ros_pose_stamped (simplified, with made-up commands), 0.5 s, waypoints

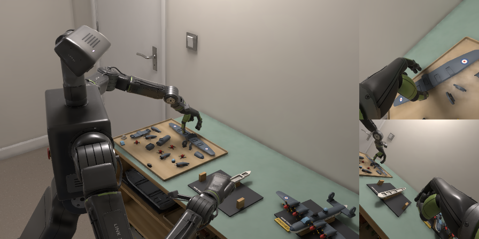R 440 -134 158, 45 47 -76, 55 53 65, 0, tips 21 44 80, 18 47 124, 6 44 74, -10 40 66, -22 38 59. L 556 485 58, -1 1 -100, -96 -27 0, 64, tips 15 -8 124, 24 -86 126, 6 -86 125, -10 -40 66, -21 -39 59. Base. Camera -28 -1123 969, 28 85 -45, 95 -31 1
right_pose: {position: {x: 0.4402, y: -0.1339, z: 0.1584}, orientation: {x: 0.361, y: 0.866, z: 0.321, w: 0.126}}
right_gripper: {position: 0.0000}
right_thumb: {thumb_x: 0.0208, thumb_y: 0.0441, thumb_z: 0.0804}
right_index: {index_x: 0.0177, index_y: 0.0466, index_z: 0.1241}
right_middle: {middle_x: 0.0059, middle_y: 0.0438, middle_z: 0.0743}
right_ring: {ring_x: -0.0097, ring_y: 0.0400, ring_z: 0.0664}
right_little: {little_x: -0.0224, little_y: 0.0384, little_z: 0.0593}
left_pose: {position: {x: 0.5561, y: 0.4854, z: 0.0584}, orientation: {x: -0.796, y: 0.606, z: 0.005, w: 0.000}}
left_gripper: {position: 0.0635}
left_thumb: {thumb_x: 0.0148, thumb_y: -0.0076, thumb_z: 0.1244}
left_index: {index_x: 0.0242, index_y: -0.0860, index_z: 0.1257}
left_middle: {middle_x: 0.0063, middle_y: -0.0862, middle_z: 0.1250}
left_ring: {ring_x: -0.0102, ring_y: -0.0403, ring_z: 0.0660}
left_little: {little_x: -0.0211, little_y: -0.0388, little_z: 0.0595}
base: {forward: 0.0000, left: 0.0000, turn_left: 0.000}

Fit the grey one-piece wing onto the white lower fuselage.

right_pose: {position: {x: 0.4404, y: -0.1345, z: 0.1586}, orientation: {x: 0.361, y: 0.866, z: 0.322, w: 0.126}}
right_thumb: {thumb_x: 0.0207, thumb_y: 0.0443, thumb_z: 0.0805}
right_index: {index_x: 0.0175, index_y: 0.0477, index_z: 0.1250}
right_middle: {middle_x: 0.0061, middle_y: 0.0439, middle_z: 0.0751}
right_ring: {ring_x: -0.0097, ring_y: 0.0400, ring_z: 0.0663}
right_little: {little_x: -0.0224, little_y: 0.0384, little_z: 0.0592}
left_pose: {position: {x: 0.5562, y: 0.4825, z: 0.0278}, orientation: {x: -0.799, y: 0.601, z: 0.000, w: 0.001}}
left_gripper: {position: 0.0639}
left_thumb: {thumb_x: 0.0148, thumb_y: -0.0077, thumb_z: 0.1244}
left_middle: {middle_x: 0.0061, middle_y: -0.0864, middle_z: 0.1253}
left_ring: {ring_x: -0.0102, ring_y: -0.0403, ring_z: 0.0655}
left_little: {little_x: -0.0207, little_y: -0.0388, little_z: 0.0595}
base: {forward: 0.0000, left: -0.0001, turn_left: 0.000}
